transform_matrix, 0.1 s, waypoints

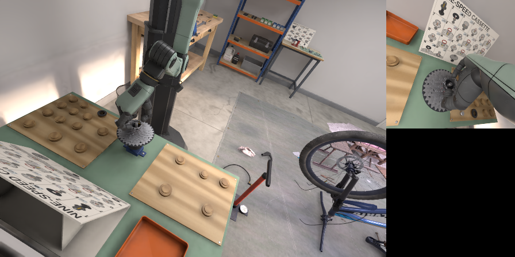R 439 -315 148, -3 9 -100, 35 -93 -9, 24, tips 22 26 129, 22 86 130, 8 53 82, -13 50 73. Base. Camera 900 -448 637, -55 48 -68, 43 87 26
matrix: 0.937 0.349 -0.028 0.439 0.350 -0.933 0.090 -0.315 0.005 -0.094 -0.996 0.148; gripper: 0.024; thumb: 0.022 0.026 0.129; index: 0.022 0.086 0.130; middle: 0.008 0.053 0.082; ring: -0.013 0.050 0.073
base: 0.000 0.000 0.000

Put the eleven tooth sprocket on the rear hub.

matrix: 0.935 0.355 -0.027 0.439 0.356 -0.931 0.085 -0.315 0.005 -0.089 -0.996 0.145; gripper: 0.020; thumb: 0.022 0.029 0.128; index: 0.022 0.084 0.129
base: 0.000 0.000 0.001
